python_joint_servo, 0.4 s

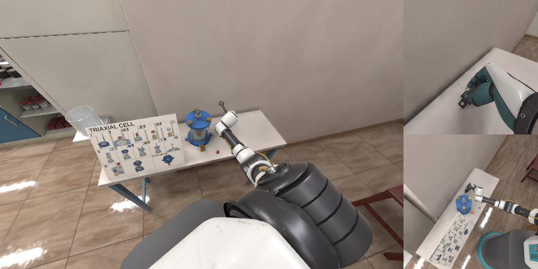R joints 16 30 62 -11 -45 107, 529 -584 58, 59 1 -81, 3 -100 0, 5, tips 15 31 124, 16 59 126, 7 44 67, -9 41 60, -21 40 54. Torso joints 416. Base. Head -35 50. Camera 58 -50 714, 52 -37 -77, -58 -81 0
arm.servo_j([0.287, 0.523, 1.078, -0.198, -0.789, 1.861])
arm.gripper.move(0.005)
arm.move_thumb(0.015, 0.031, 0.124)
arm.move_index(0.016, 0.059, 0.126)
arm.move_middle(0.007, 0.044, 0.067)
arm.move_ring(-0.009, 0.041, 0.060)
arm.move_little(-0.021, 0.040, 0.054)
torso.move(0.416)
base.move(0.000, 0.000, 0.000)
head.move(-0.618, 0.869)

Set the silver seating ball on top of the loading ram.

arm.servo_j([0.251, 0.623, 1.422, -0.054, -1.093, 1.789])
arm.gripper.move(0.000)
arm.move_thumb(0.016, 0.038, 0.122)
arm.move_index(0.017, 0.052, 0.123)
arm.move_middle(0.006, 0.043, 0.067)
arm.move_ring(-0.010, 0.041, 0.060)
